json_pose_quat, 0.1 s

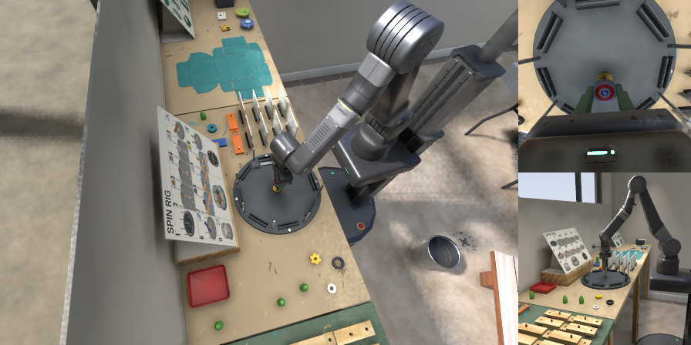R 478 45 93, 0 0 -100, -8 -100 0, 40. Base. Camera 692 405 917, -17 -45 -88, -95 31 2
{"arm": {"position": [0.478, 0.045, 0.093], "rotation": [0.001, 0.999, -0.039, 0.000], "gripper": 0.040}, "base": [0.000, 0.000, 0.000]}

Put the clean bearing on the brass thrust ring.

{"arm": {"position": [0.478, 0.046, 0.082], "rotation": [0.001, 0.999, -0.039, 0.001], "gripper": 0.031}}
